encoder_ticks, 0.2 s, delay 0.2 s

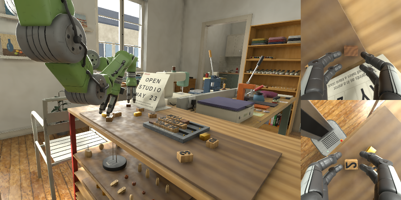R joints -41 11 20 83 130 159 107, 353 142 60, -25 18 -95, 59 81 0, 43, tips 18 -29 146, 18 29 147, -18 29 146, -18 -30 147. L joints 14 22 41 35 138 121 7, 604 328 55, 0 0 -100, 46 89 0, 46, tips 19 31 147, 18 -31 147, -18 -31 147, -18 31 147. Torso joints 713. Base. Camera 42 -614 285, 60 78 -20, 80 -60 3
1576,2173,2279,2990,3528,3852,3263,43,18,-29,146,18,29,147,-18,29,146,-18,-30,147,2207,2299,2519,2443,3623,3429,2128,46,19,31,147,18,-31,147,-18,-31,147,-18,31,147,713,0,0,2048

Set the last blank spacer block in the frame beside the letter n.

1578,2189,2232,3001,3578,3793,3313,46,18,-31,146,18,31,147,-18,31,146,-18,-31,147,2207,2306,2490,2444,3641,3397,2146,46,19,31,147,18,-31,147,-18,-30,147,-18,31,147,713,0,0,2048
